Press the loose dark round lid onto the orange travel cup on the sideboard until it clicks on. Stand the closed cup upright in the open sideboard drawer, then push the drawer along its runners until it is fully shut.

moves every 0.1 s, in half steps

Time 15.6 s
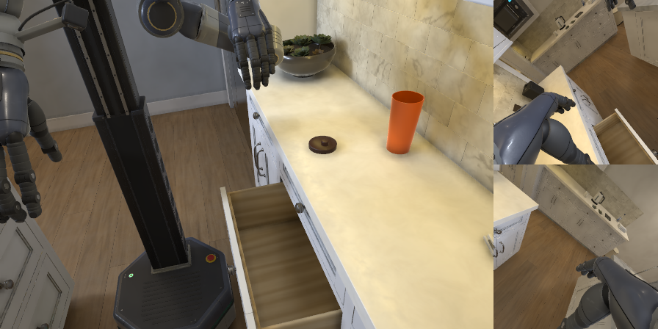C535 R427564338500600500518500402096t515488623i521606624m504606625r487607622l472604602e354549378 L493567423500600500482500598096t515512623i521394624m504394625r487393622l472396602e507575494

R497498503 L497498503
L498508507500496500500e494504513
L499522515500490500500e481510533
L500542527500480500500e461516563
L501562537500472500500e437536573
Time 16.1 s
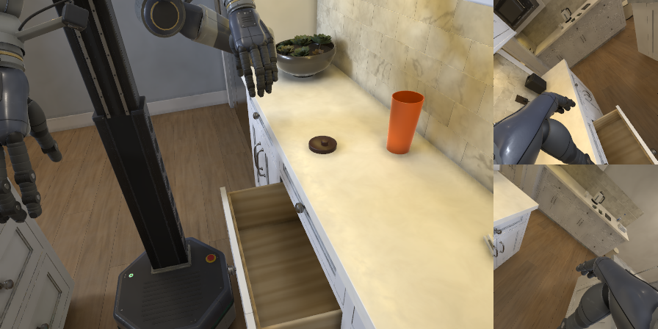C535 R427564338500600500518500402096t515488623i521606624m504606625r487607622l472604602e354549378 L494574427500600500471499596096t515512623i521394624m504394625r487393622l472396602e503577502

L506572544499466498500
L508574544499466498500
L510574543500466500500e393560545
L516572543500464500500e384554537
L520566544499464498500
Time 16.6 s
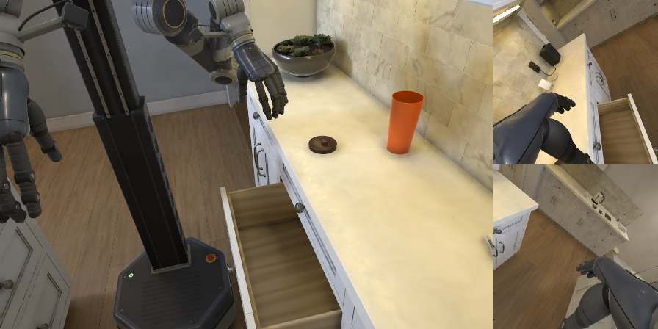C535 R427564338500600500518500402096t515488623i521606624m504606625r487607622l472604602e354549378 L498595438500600500441500581096t515512623i521394624m504394625r487393622l472396602e474595515

L525562545499464498500
L531560545500464500500
L535558543502466499500
L539556544502466499500
L544554545500464500500
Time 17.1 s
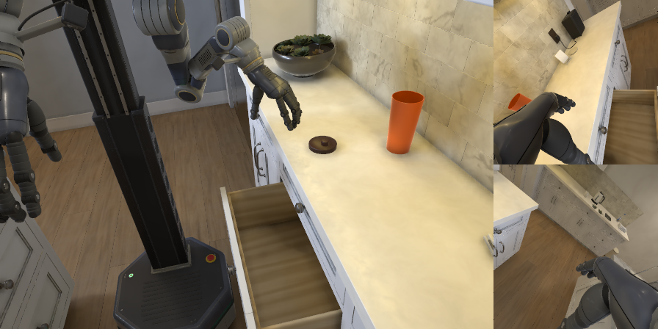C535 R427564338500600500518500402096t515488623i521606624m504606625r487607622l472604602e354549378 L508611450500600500418500557096t515512623i521394624m504394625r487393622l472396602e446605511

L549550543500464500500
L553546542500464500500
L560542542499464498500
L563538541501464497500e508512481
L568536541502464499500e522512478
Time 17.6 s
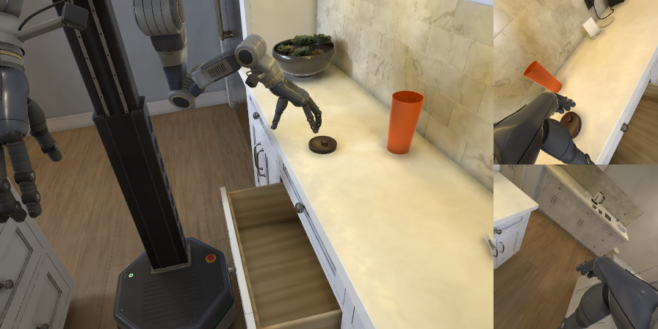C535 R427564338500600500518500402096t515488623i521606624m504606625r487607622l472604602e354549378 L525624461500600500403500525096t515512623i521394624m504394625r487393622l472396602e441608507

L572534540500466500500e532512475
L572532540499466498500e536508480
L569530539499466498500
L558524532501472497500
L541516523501480497500
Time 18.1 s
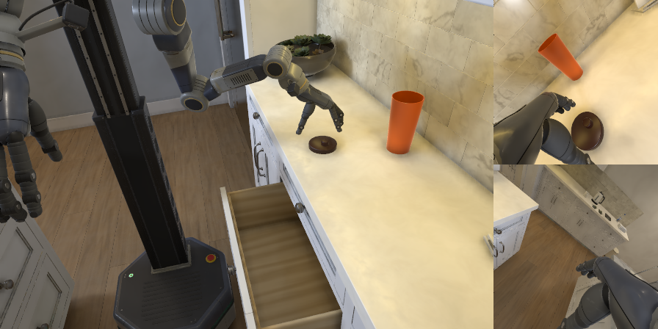C535 R427564339500600500518500402096t515488623i521606624m504606625r487607622l472604602e354549378 L543632471500600500400500496096t515512623i521394624m504394625r487393622l472396602e451609503

L521506512499488498500
L506500506
hold
hold
hold
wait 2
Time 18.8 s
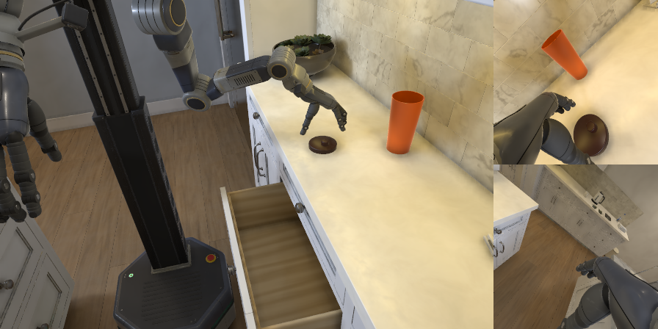C535 R427564338500600500518500402096t515488623i521606624m504606625r487607622l472604602e354549378 L545633472500600500400500493096t515512623i521394624m504394625r487393622l472396602e453609503

L494496502
hold
hold
hold
L499512503
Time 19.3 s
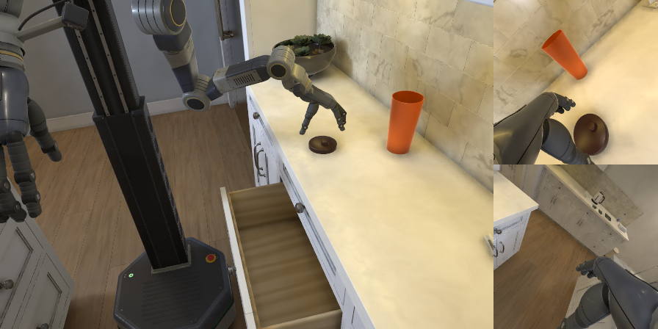C535 R427564338500600500518500402096t515488623i521606624m504606625r487607622l472604602e354549378 L545633472500600500400500493096t515512623i521394624m504394625r487393622l472396602e452609503

L501526502
L499538503
L499542503t500496501i500504501m500504500r500504500l500503502
L499536503m500505500r500505500
L498526501500500500500i500505501m500505500r500505500l500503502
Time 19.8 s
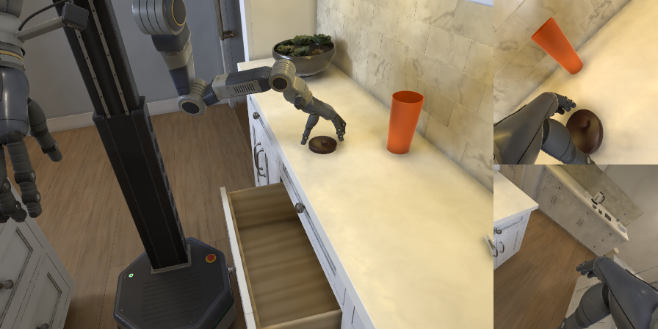C535 R427564338500600500518500402096t515488623i521606624m504606625r487607622l472604602e354549378 L545642472500600500400500493096t515509624i521398625m504397625r488397622l472398603e448611500

L499514503t500493500i500506500m500505500r500505500l500504502
Lt500494500m500505500r500505500
Lt500494500i500504500m500505500r500505500l500503502
Lt500495500i500505500m500505500r500505500
Lt500494500i500505500m500505500r500505500l500502501
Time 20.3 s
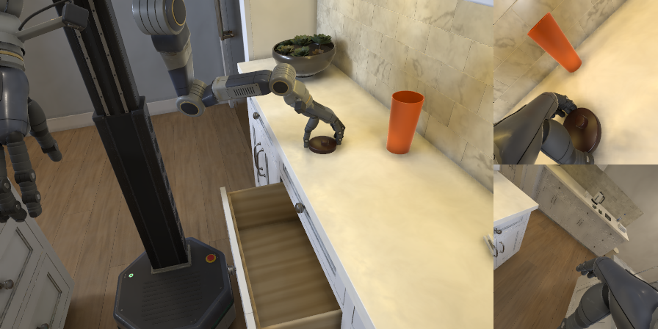C535 R427564339500600500518500402096t515488623i521606624m504606625r487607622l472604602e354549378 L545644472500600500400500493081t515501624i521405625m504404625r488404622l472403606e448611499

Lt500494500i500505500m500505500r500505500l501505502
Lt500499500i500499500m500505500r500505500l500505502
L498486501t500495501i500503501m500501500r500505500l500506502
L498468501t500481501i500510501m500504500
L503444501t501467498i500517500m500507499
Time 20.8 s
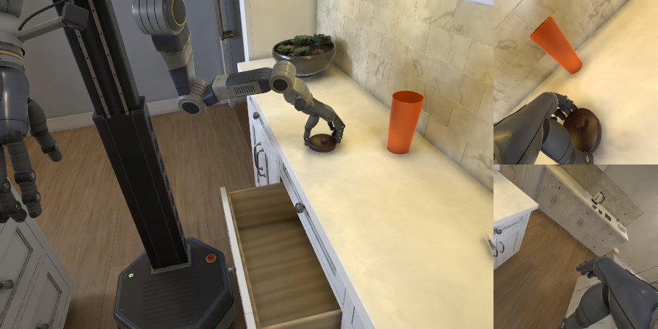C535 R427564338500600500518500402096t515488623i521606624m504606625r487607622l472604602e354549378 L545641471500600500400500493077t515499624i521407626m504407625r488411622l473413610e449611500

L511422501t502463496i499520500m500510500
L522410497
L533408492501502502500t502466496i499521500m500511499
L539408490
L543408489m501512499
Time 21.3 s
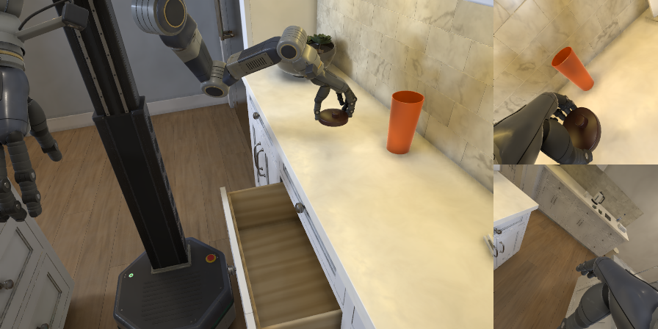C535 R427564339500600500518500402096t515488623i521606624m504606625r487607622l472604602e354549378 L553618470499600500400499494075t515496625i521406625m504406625r488412622l473414610e469600510

L549412489499502498500
L557418488
L569436486
L584460486e574450474
L594480485
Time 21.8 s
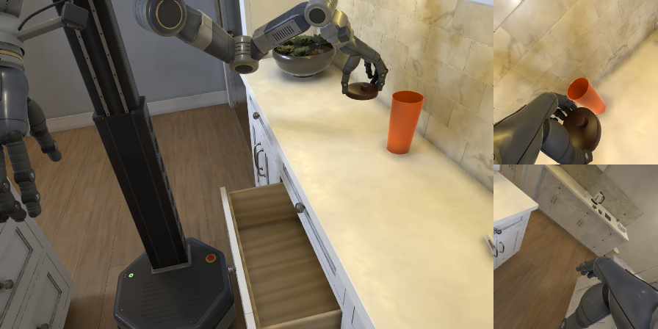C535 R427564339500600500518500402096t515488623i521606624m504606625r487607622l472604602e354549378 L571599466499600500400499494075t515496625i521406625m504406625r488412622l473414610e492584510

L598494484499502498500
L593498487
L585500490e547466456
L565500494e535484451
L541500497e520500456
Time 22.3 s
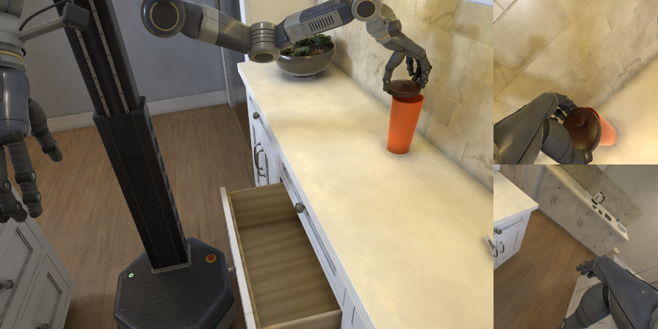C535 R427564338500600500518500402096t515488623i521606624m504606625r487607622l472604602e353549378 L595598461499600500400499495075t515496625i521406625m504406625r488412622l473414610e506574499

R496498501 L519500500e510504472
Le503504489
hold
hold
hold
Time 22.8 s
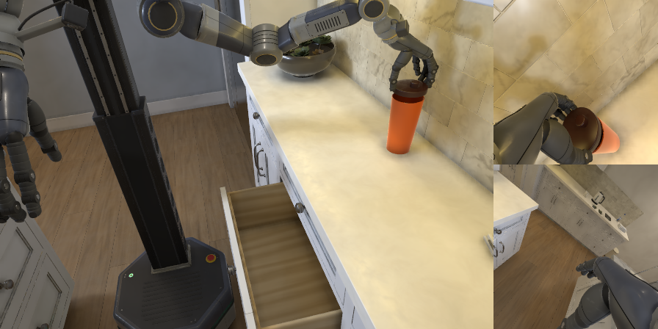C535 R427564338500600500518500402096t515488623i521606624m504606625r487607622l472604602e353549378 L598599461500600500400500495075t515496625i521406625m504406625r488412622l473414610e507575495

hold
L498508501
L498518501
L497522503
L497522503
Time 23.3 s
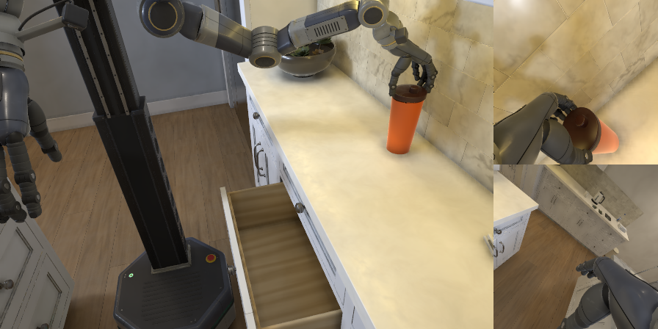C535 R427564338500600500518500402096t515488623i521606624m504606625r487607622l472604602e353549378 L598603461500600500400500495075t515496625i521406625m504406625r488412622l473414610e506576495

L497522503
L497528503
L497536503
L499544503501500504500t502465496i499521500m500510500
L499544503
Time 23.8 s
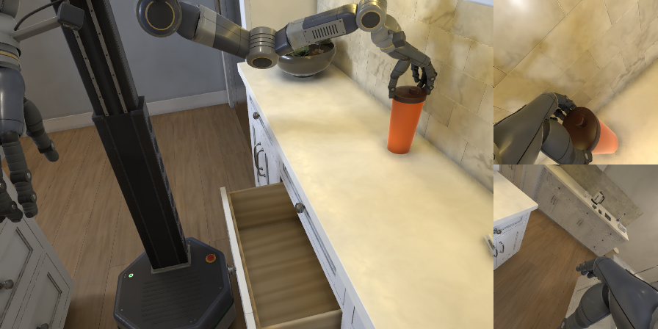C535 R426564338500600500518500402096t515488623i521606624m504606625r487607622l472604602e354549378 L598604461502600500400502496075t515496624i521406625m504406625r488412622l473414610e506577495

L497540503
L499528503r500505500
L499514503
L499496503
L497476503e505492496
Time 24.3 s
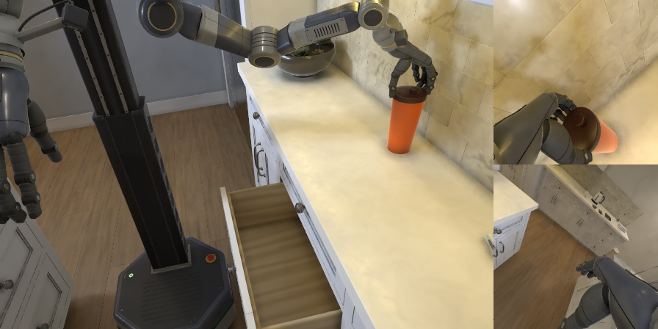C535 R428564338500600500518500402096t515488623i521606624m504606625r487607622l472604602e354549378 L598603461500600500400500495075t515496625i521406625m504406625r487413622l473413610e506576495

L497466503r500502500e506492492
L494462502e508490491
L492476502
L494488502
hold
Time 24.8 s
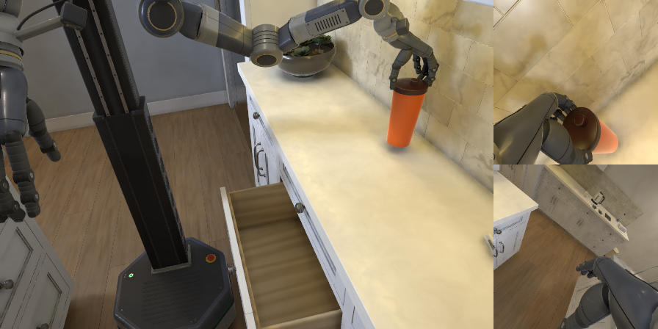C535 R427564338500600500518500402096t515488623i521606624m504606625r487607622l472604602e353549378 L598598461500600500400500496075t515496625i521406625m504406625r487413622l473413610e507575494

hold
hold
hold
hold
L495494504
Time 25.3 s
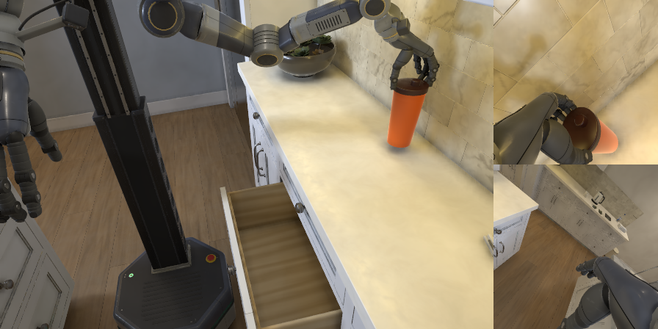C535 R427564338500600500518500402096t515488623i521606624m504606625r487607622l472604602e353549378 L598598461500600500400500496075t515496625i521406625m504406625r487413622l473413610e507575494

hold
L499496503t501466495r501502500
hold
hold
hold
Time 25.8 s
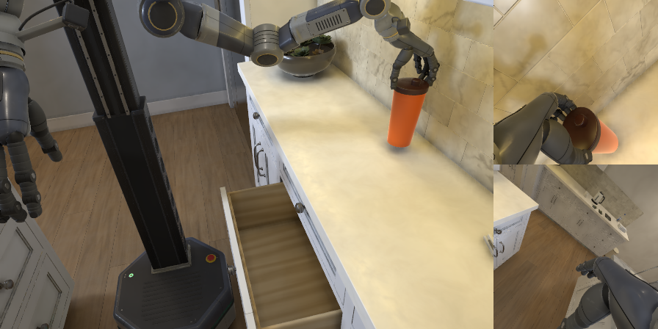C535 R427564338500600500518500402096t515488623i521606624m504606625r487607622l472604602e353549378 L598598461500600500400500496075t515496624i521406625m504406625r488413622l473412610e507575494

hold
L480496496500502500500
L462496487500504500500
L438498476500506500500
L418498465500510500500e471542507
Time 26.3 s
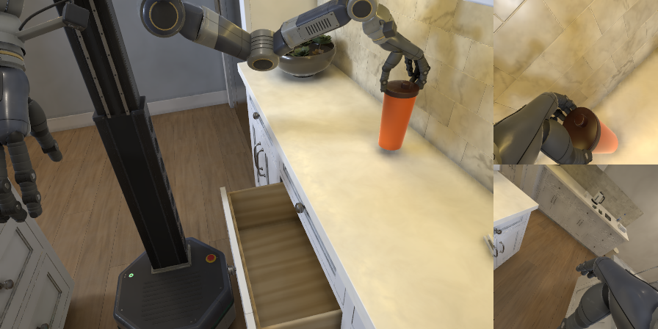C535 R427564338500600500518500402096t515488623i521606624m504606625r487607622l472604602e353549378 L589598457500600501400500499075t515496624i521406625m504406625r488413622l473412610e504579496

L405498459500510500500
L400496456498512501500
L398496457499512503500
L398498457501512502500e473534494
L398498457500512500500
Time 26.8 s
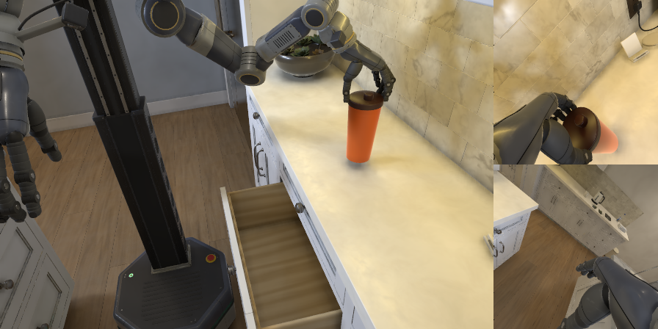C535 R427564338500600500518500402096t515488623i521606624m504606625r487607622l472604602e353549378 L565597446500600500400500509075t515496624i521406625m504406625r488413622l473412610e495590498

L397498455501512502500
L397498455501510502500e487514498
L397498455499510503500e492506502
L396498458499512503500
L396498458501512502500t500466496r501503500
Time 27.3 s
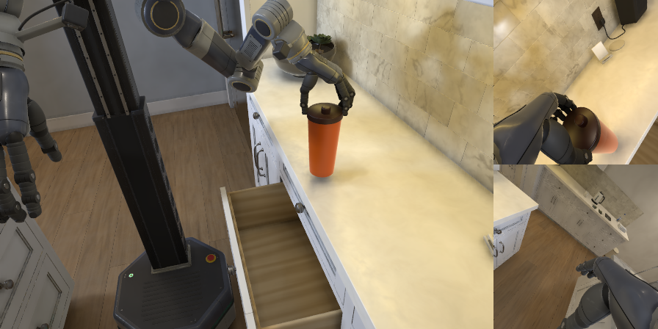C535 R427564338500600500518500402096t515488623i521606624m504606625r487607622l472604602e354549378 L534597432500600500402500520075t515496624i521406625m504406625r488413622l473412610e491594497

L397498455501512502500
L399498454501512502500
L398502457500512500500
L401508458500512500500e517498469
L415534464501510502500e507500489
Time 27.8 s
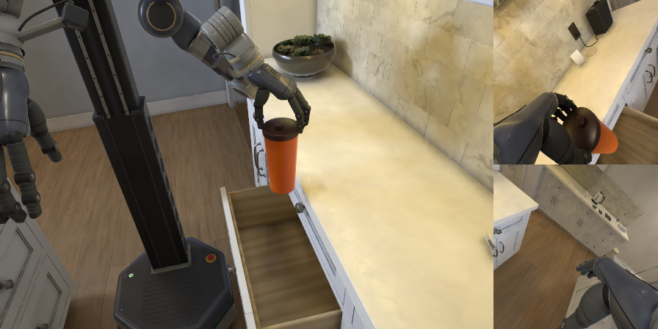C535 R427564338500600500518500402096t515488623i521606624m504606625r487607622l472604602e354549378 L510598421500600500405500530075t514496624i521406625m504406625r488413622l473412610e492596489

L437566474501506502500e477518507
L465590488e448532533
L487600498e439526551
L494604502e435522552
L496606501e449510546
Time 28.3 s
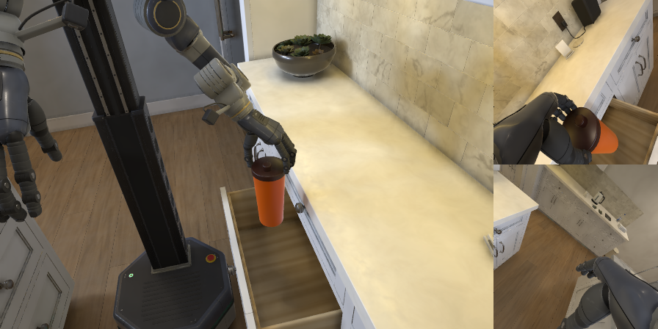C535 R427564339500600500518500402096t515488623i521606624m504606625r487607622l472604602e354549378 L501626417500600500405500532075t514496624i521406625m504406625r488413622l473412610e479602498

L496606501e470498539
L496606501t503466496r500504500e486494530
L496606501e491498518
L497606503e492500509
L497604503e492504501
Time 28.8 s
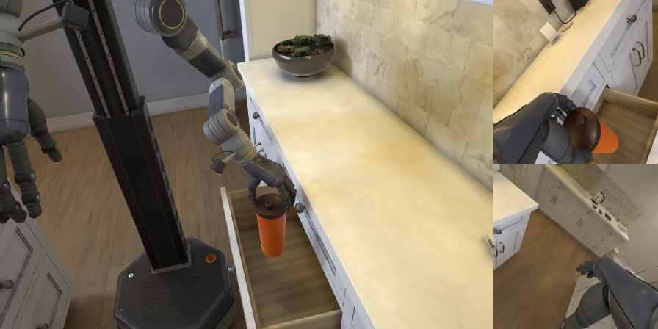C535 R427564338500600500518500402096t515488623i521606624m504606625r487607622l472604602e354549378 L501653417500600501405499533075t515496625i521406625m504406625r487413622l473412610e474601505

L497604503e491510492
L496604501r500502500e489514485
L498604501e485518480
L498604501e481522473
L498604501e477524467
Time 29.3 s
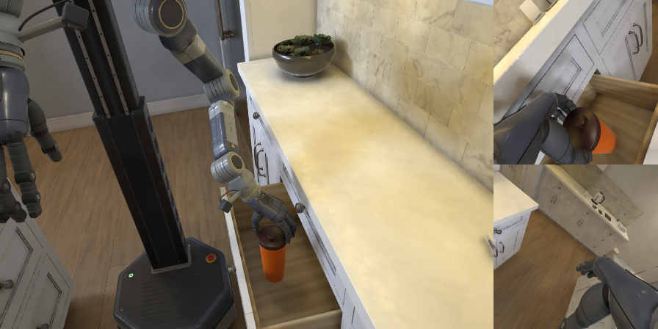C535 R427564338500600500518500402096t515488623i521606624m504606625r487607622l472604602e354549378 L501683417499600501405499533075t515496625i521406625m504406625r487413622l473412610e471605501

L498604501e473526460
L499602503e466528454
L499596503e463528449
L500588500497500499500e460528446
L499566503e464522453
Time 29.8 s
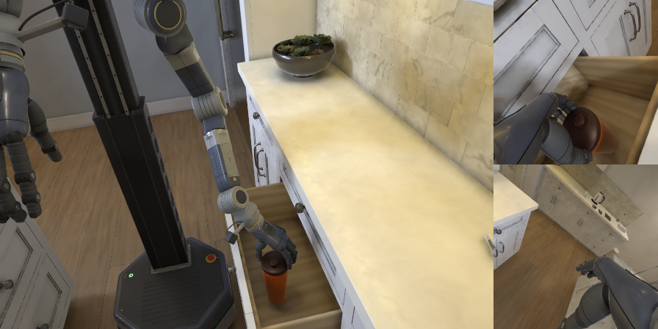C535 R427564338500600500518500402096t515488623i521606624m504606625r487607622l472604602e354549378 L501713417499600500406499533075t515496625i521406625m504406625r487413622l473412610e462613488

L497542503e476512464
L499526503e487506473
L499518503e495506478
L499514503e501504483
L499512503t501465495r501503500e505502484
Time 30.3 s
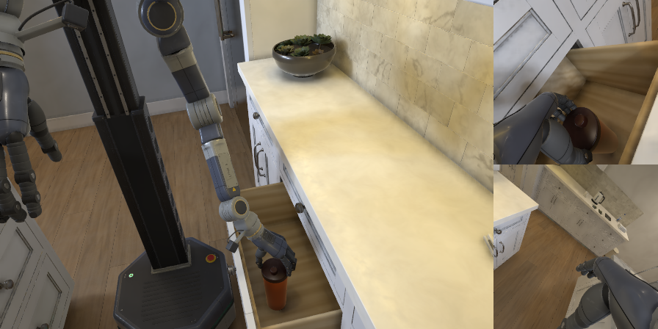C535 R427564338500600500518500402096t515488623i521606624m504606625r487607622l472604602e354549378 L501721417500600500406500533075t515496625i521406625m504406625r487413622l473412610e458615481

L499506503e505502490
Le503502495
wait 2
L499502503t500474498i499516501m500508500r500502500
Lt500491500i500505501m500503500r500501500l500499500
L499502504t500501500i500499500m500499500r500499500
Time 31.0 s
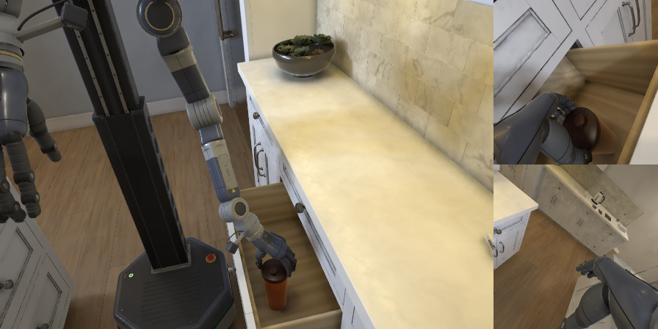C535 R427564338500600500518500402096t515488623i521606624m504606625r487607622l472604602e354549378 L501721417500600500406500533075t515496624i521406625m504406625r487413622l473412610e458615480

Lt500502500i500498500m500498500r500498500l500498499
Lt500502500i500497500m500496500r500496500l500497499
Lt500503500i500496500m500495500r500495500l500496499
Lt500508500i500495500m500495500r500489500l500492497
Lt501508500i500499500m500499500l500493497
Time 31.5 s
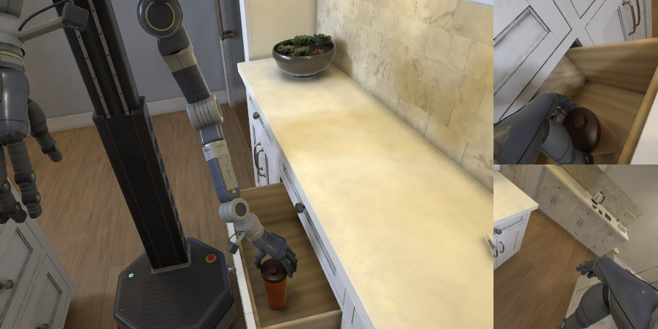C535 R427564338500600500518500402096t515488623i521606624m504606625r487607622l472604602e354549378 L501722417500600500406500533085t515501624i521401625m504401625r487409622l472408608e459615479

Lt500504500
Lt500499500
L498496501t500503499i500498500m500495500r500494500l500494497
L499480503t500505499i500496500m500493500r500493500l500493496
L501460502i500496500
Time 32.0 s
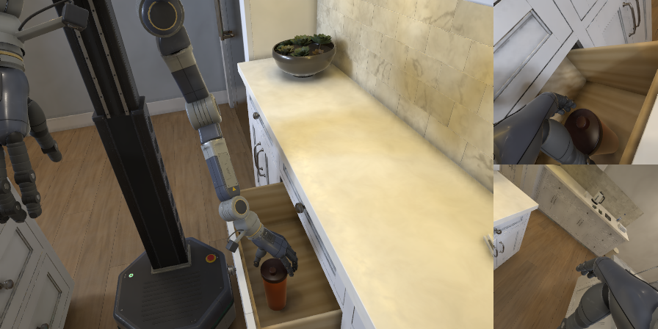C535 R427564338500600500518500402096t515488623i521606624m504606625r487607622l472604602e354549378 L501719417500600500405500533096t515511623i521397625m503395625r487395622l472398603e457615481

L500440500i500496499
L498430501502498499500t500501500
L490424501502496499500l499498499e532484547
L470420497500492500500e530482543
L444430495501490502500
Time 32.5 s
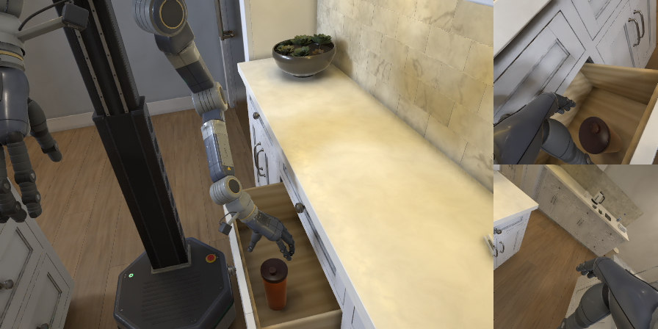C535 R427564338500600500518500402096t515488623i521606624m504606625r487607622l472604602e354549378 L498701417500600500404500529096t515512623i521395625m503394625r487394622l472396603e461611493

L416458487501490502500
L398486482500490500500
L391496480500490500500
L391498480500490500500
L391500480500490500500
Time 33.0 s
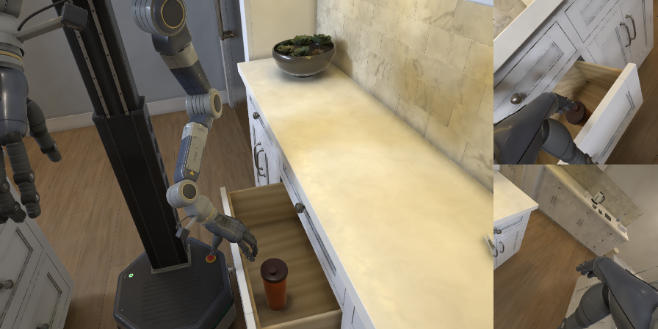C535 R427564338500600500518500402096t515488623i521606624m504606625r487607622l472604602e354549378 L469696412500600500402500519096t515512623i521395625m503394625r487394622l472395602e457613490

L391506482500490500500
L396516483500490500500
L416536487501490502500
L451564492501490502500
L480576498500492500500
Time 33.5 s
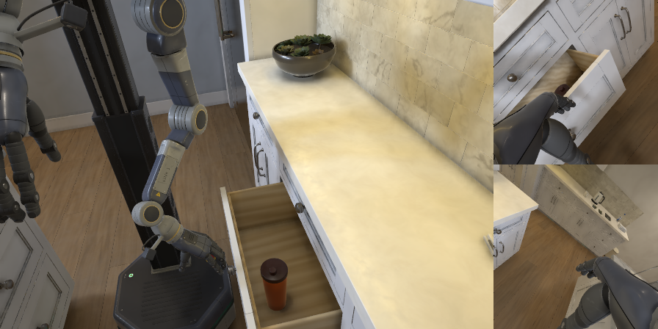C535 R427564338500600500518500402096t515488623i521606624m504606625r487607622l472604602e354549378 L448704408500600500401500510096t515512623i521395625m503394625r487394622l472395602e446617476

L494562502500494500500
L499536503
L501514502
hold
hold
hold
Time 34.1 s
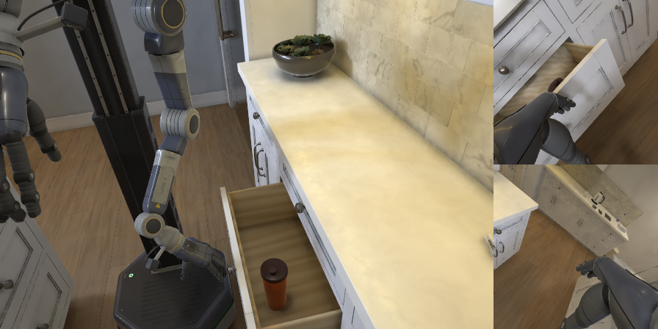C535 R427564338500600500518500402096t515488623i521606624m504606625r487607622l472604602e354549378 L448714408500600500400500508096t515512623i521395625m503394625r487394622l472395602e441617471

hold
hold
L500500500
L502502499
hold
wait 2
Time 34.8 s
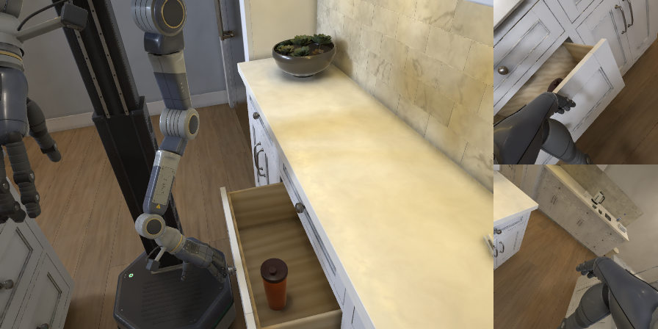C535 R427564338500600500518500402096t515488623i521606624m504606625r487607622l472604602e354549378 L448714408500600500400500508096t515512623i521395625m503394625r487394622l472395602e441617470

L512498505
L523498507
L530498509
L534498508
L547500510
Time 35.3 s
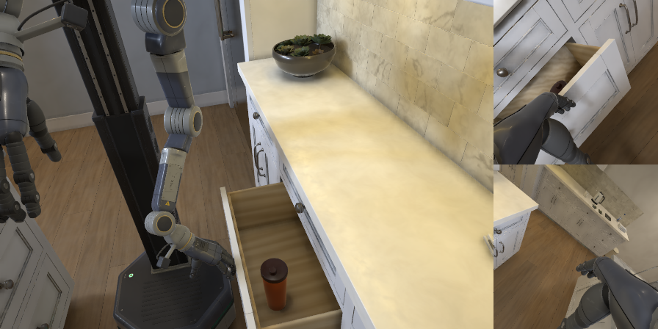C535 R427564338500600500518500402096t515488623i521606624m504606625r487607622l472604602e354549378 L455714409499600500400499508096t515512623i521395625m504396626r487395622l472397603e443617473

L558500511
L578500519m501495499r500496498
L584500521m501493499r500494498l500496498
R505500503 L584500521m501492498l500496497
L584500521m500492498r500493498l500495497
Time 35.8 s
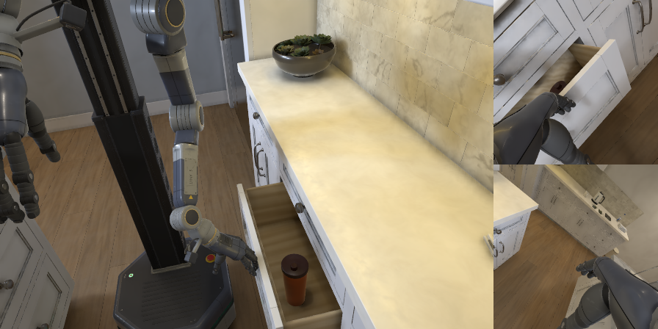C535 R427564338500600500518500402096t515488623i521606624m504606625r487607622l472604602e354549378 L474714412500600500400500507096t515512623i521395625m504397626r488396623l473398603e445617478

L584500519m500492498r500493498
L582500520l499495497
L582498520m500492498r499493498
L582498520r499494498
L583498518l499496498
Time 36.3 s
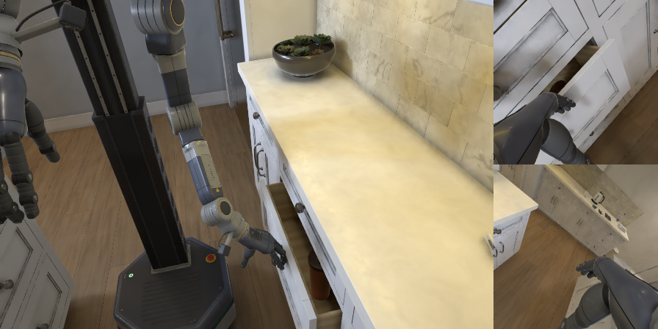C535 R427564338500600500518500402096t515488623i521606624m504606625r487607622l472604602e354549378 L494714416499600500400499508096t515512623i521395625m504394625r488393622l472395602e443617478

L581498518
R501498504 L575498518l499497498
L566498515r499496498l499498499e483500447
L550496513m499494498r499497498e489498451
L535496510e495498464
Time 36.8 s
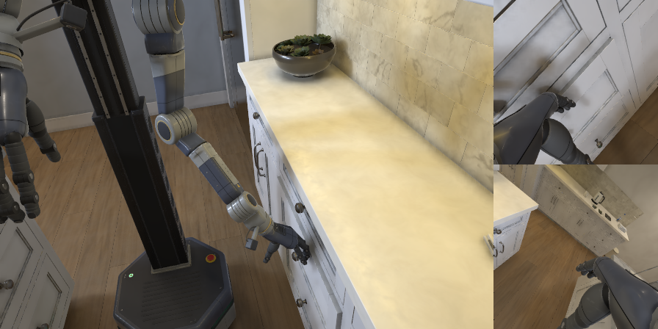C535 R427564338500600500518500402096t515488623i521606624m504606625r487607622l472604602e354549378 L510714419499600500400499508096t515512623i521395625m504392625r488392621l472394601e439617467

L530496509m499496499e501498470
L528496508r499498499
L525496507r500499499l500501500
R501500502 L528498508
L526500509r499493498l500498499
